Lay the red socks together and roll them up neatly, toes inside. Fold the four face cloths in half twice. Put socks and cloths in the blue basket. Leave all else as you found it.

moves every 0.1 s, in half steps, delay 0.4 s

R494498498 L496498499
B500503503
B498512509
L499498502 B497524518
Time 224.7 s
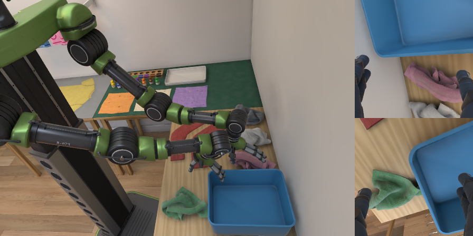C542 R491721403500600500593500464126t500425646i512574647m488574647e424642385 L538721418545588483418548532126t500575645i512426647m488426647e446659453

B495535526
R500496514 B493544533
B492551538
B491555542
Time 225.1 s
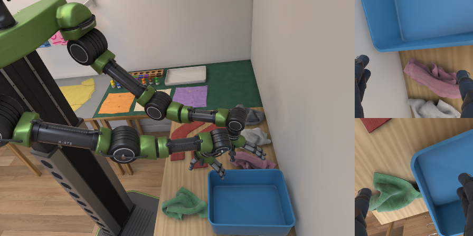C542 R492721408500600501594501465126t500425646i512574647m488574647e425642388 L538721423545588484418548531126t500575645i512426647m488426647e446659456

B491555543
B491553541
B492550538
B493544534
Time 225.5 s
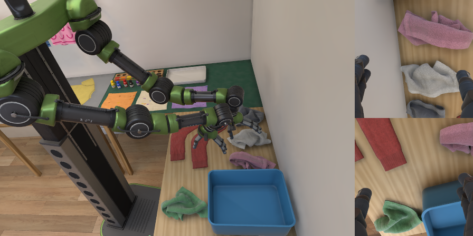C542 R498720445499600500597501476126t500425646i512574647m488574647e433642413 L543722465546588488415548521126t500575645i512426647m488426647e447659484

B495535527
B497524519
B498513510
hold
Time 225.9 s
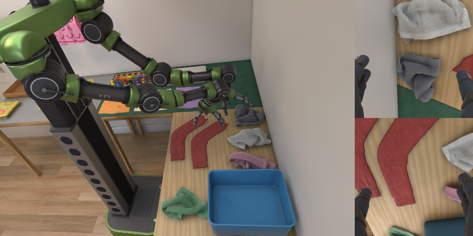C542 R499720490500600500599500489126t500425646i512574647m488574647e440642454 L541722516548588494413548510126t500575645i512426647m488426647e443659526

hold
hold
hold
hold
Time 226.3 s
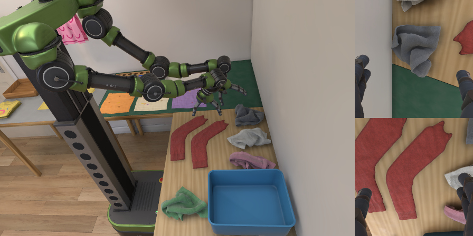C542 R499721503499600499600500493126t500425646i512574647m488574647e440642464 L539722530548588496412548506126t500575645i512426647m488426647e442659536

hold
hold
hold
hold
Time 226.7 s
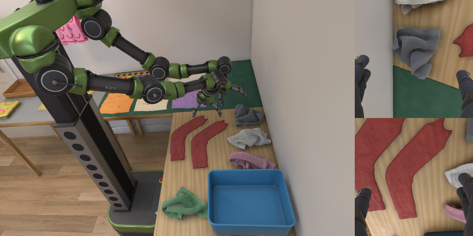C542 R498720501499600500600501492126t500425646i512574647m488574647e440642464 L539721528548588497412548507126t500575645i512426647m488426647e442659536

R500508493501506496500t500501500i500499500m500499500 L482496502502514501500t500498500i500501500m500501500
R503518492501512491500t500506502i500496501m500496501 L468498512502526504500t500494502i500505502m500505502
R505526493501518488500t500503500i500497500m500497500 L456500518504536505500t500497500i500503500m500503500
R504528491501520488500t500506502i500496501m500496501 L454498517504538505500t500494502i500505502m500505502
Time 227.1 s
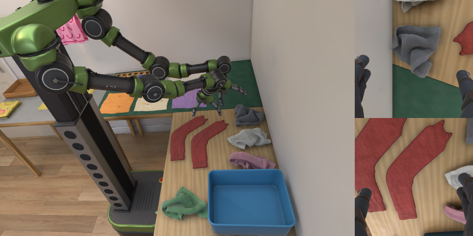C542 R498720502499600500600500493126t500425646i512574647m488574647e440641465 L539722529548588496412548506126t500575645i512426647m488426647e441659536

R502530487501520488500t500514504i500489503m500489503 L454498514504540505500t500485504i500511503m500511503
R501530484501522488500t500502499i500497499m500497499 L456498511504540505500t500497499i500503499m500503499
R498532482502522490500 L456500511504540505500i500500498m500500498
R495530482502524490500t500496497i500501498m500501498 L459500510504538505500t500504497i500498498m500498498
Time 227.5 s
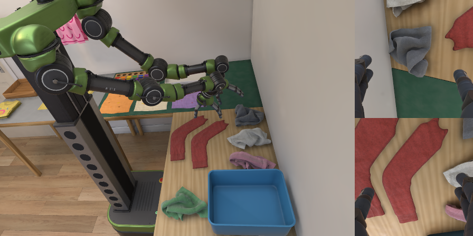C542 R500724501504600500599496485124t500429646i512570647m488570647e439644463 L534722531545589490414546521124t500571646i512430647m488430647e438661537

R492532480501524491500t500501498i500498499m500498499 L458500512504538505500i500498499m500498499
R489530480500526493500t500503500i500496500m500496500 L459500510505540506500t500492501i500506501m500506501
R487530476500526493500t500504500i500496500m500496500 L460500509505540506500t500498500i500502500m500502500
R486530475500526493500t500507501i500495501m500495501 L463500508504540505500t500497499i500503499m500503499
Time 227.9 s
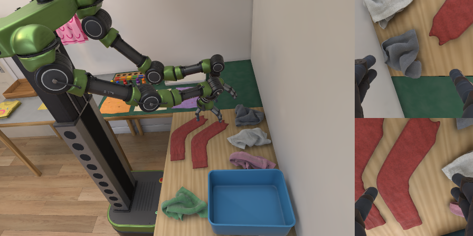C542 R501730498511599500596490472115t500433646i512565647m488565647e435650460 L527722533539590482420543542114t500566646i512434647m488434647e433666539

R482530473502528494500t500517502i500488502m500488502 L463500508504538505500t500499499i500502499m500502499
R479528474502528494500t500503500i500496500m500496500 L464500506504538505500t500497499i500503499m500503499
R475526473502528494500t500499499i500500499m500500499 L465500505503538507500t500498500i500501500m500501500
R472526473502528497500t500505500i500496500m500496500 L466500503504540505500t500490501i500507501m500507501
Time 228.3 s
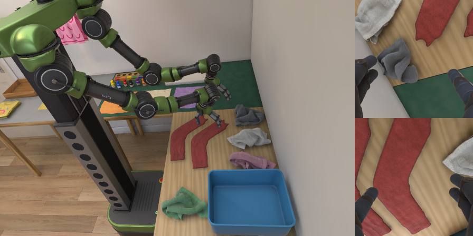C542 R499735495515599498590486458108t500436646i512562647m488562647e430657456 L520722535531592476431539561108t500562646i512437648m488437648e429669539

R469526474502528497500t500500499i500500499m500500499 L467500502508540503500t500497500i500503500m500503500
R468524473502530497500t500504500i500496500m500496500 L467504502510540500500t500495501i500504501m500504501
R465522470501530498500t500513499i500489500m500489500 L466506500510540500500t500486500i500511501m500511501
R462520471503530500500t500503499i500496499m500496499 L467506499511540498500t500497500i500504500m500504500
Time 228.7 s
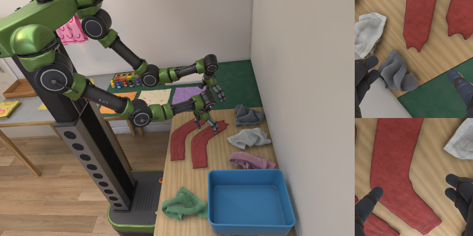C542 R496741491517598496581483443096t500443646i512556647m488556647e422664452 L514722536521593471446536576103t500560645i512439647m488439647e425671540

R461518473504528501500t500504500i500496500m500496500 L467508499511542498500i500502499m500502499
R458516473504528501500t500506500i500494500m500494500 L470510498509542497500t500499499i500499499m500499499
R458514473504528501500t500506500i500495500m500495500 L470514498509542497500t500489499i500506500m500506500
R455514474503528502500t500500499i500499500m500499500 L470516498509540497500t500498500i500504500m500504500
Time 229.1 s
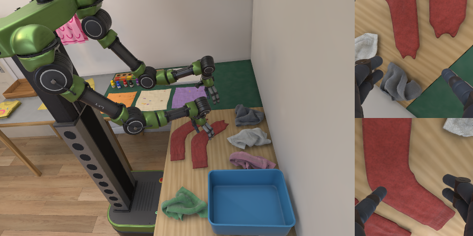C542 R491745486518598493569483430079t500453646i512549647m488549647e414671448 L508723537514595472466531589083t500548646i512448648m488448648e421673539

R454512475503528502500 L470516498511540498500i500504500m500504500
R451508476505528503500t500498500i500500499m500500499 L470518498511540498500t500499500
R452506478505528503500i500499500m500499500 L471518497511540498500t500499500i500502500m500502500
R452504478505526503500t500503500i500497500m500497500 L471522497509540497500t500496500i500503500m500503500
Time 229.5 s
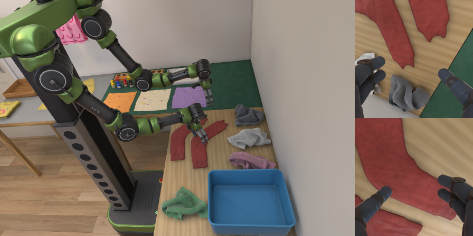C542 R484748481516598493556485418069t500458646i512544647m488544647e405676443 L503726537508596475490526596076t500544645i512451647m488451647e415676539

R452504478505526503500t500507500i500496500m500496500 L472522498509542497500t500487498i500511499m500511499
R450502480505524503500t500503500i500497500m500497500 L472526498509542497500t500497500i500504500m500504500
R449500482507524505500t500505500i500495500m500495500 L472526495509540497500i500504500m500504500
R451498483505524506500t500513498i500489499m500489499 L473528493509540497500t500497500i500503500m500503500
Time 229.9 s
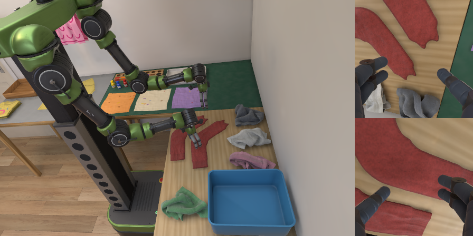C542 R476750477513599493541489410072t500455646i512544647m488544647e395679439 L498729536504598480514519597074t500545646i512453647m488453647e408678538

R453496484505522506500t500503500i500498500m500498500 L473530493511540498500t500499500
R453496487505522506500t500510498i500492499m500492499 L475530494512542496500t500494499i500504499m500504499
R455494488504520505500t500497501i500500501m500500501 L476530493511542495500t500499500i500503500m500503500
R455494488504518505500t500500501i500498500m500498500 L476532493509540497500t500494500i500504500m500504500
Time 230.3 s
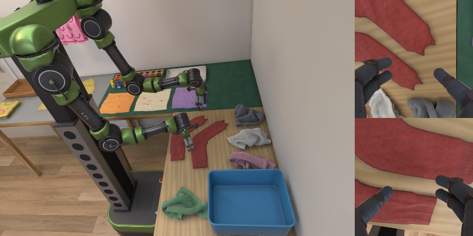C542 R467750474509599495528493404062t500461645i512539647m488539647e386682436 L493734536501599485539513591063t500540646i512459647m488459647e401681538

R455492488504518505500 L477532491509540497500t500485497i500511499m500511499
R456492489505516506500t500502500i500497500m500497500 L477534491509540497500t500497500i500505500m500505500
R460492491505516506500t500506499i500495500m500495500 L478534490509542497500t500498500
R464492492504512505500t500502500i500498500m500498500 L480532491509538497500t500505502
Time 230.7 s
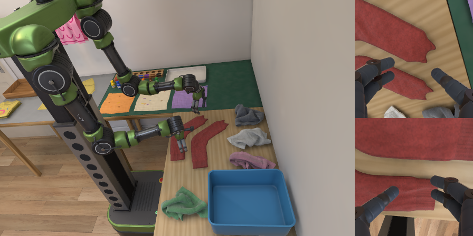C542 R459749472505600497515496401049t500467645i512533647m488533647e377683433 L489739535500600492561507579055t500535645i512464646m488464646e394682538

R475494494502508504500t500507499i500495499m500495499 L486522493507526497500t500503501
Rt500498500i500501500m500501500 L491512496503514500500
Ri500501500m500501500
hold
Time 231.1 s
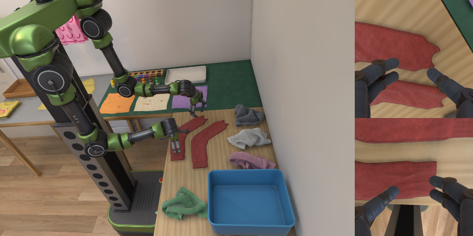C542 R452748470501600500505499400044t500470645i512530647m488530647e370683431 L486745534500600498578502562042t500529645i512470646m488470646e388683539

hold
hold
hold
R496498499 L497496500
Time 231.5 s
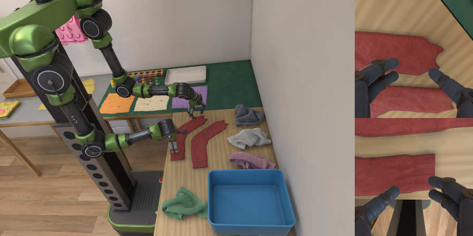C542 R450748470500600500503500400044t500469645i512530646m488530646e367683430 L484748533500600500584500555045t500531645i512469646m488469646e385683539

L497496500
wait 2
R499512504 L497512500
R501524506 L498524503
R501532506 L498532503
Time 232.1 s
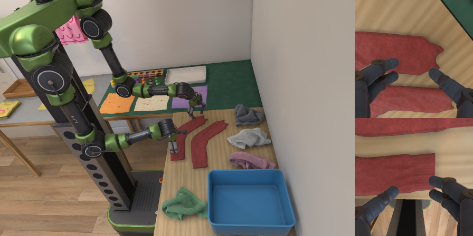C542 R449747470500600500503500400045t500468645i512530646m488530646e367683430 L484747533500600500583500555045t500531645i512469646m488469646e385683539

R501532506 L498534503
R501530506 L499530502
R501528506 L499526502501500498500
R500522503500502500500 L499522502
